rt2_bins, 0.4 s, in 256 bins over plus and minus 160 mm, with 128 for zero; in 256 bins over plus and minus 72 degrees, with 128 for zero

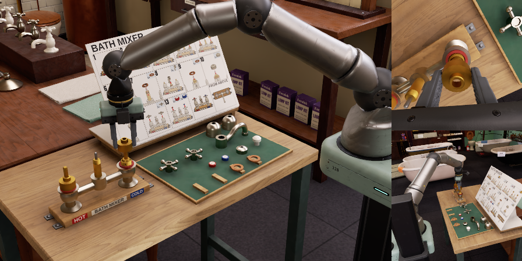R 532 -439 975, 0 0 -100, -89 45 0, 40. Base. Camera 1186 677 1680, -56 -69 -47, -77 64 -1

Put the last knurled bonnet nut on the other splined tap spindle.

0 128 128 120 128 128 128 187 128 128 128
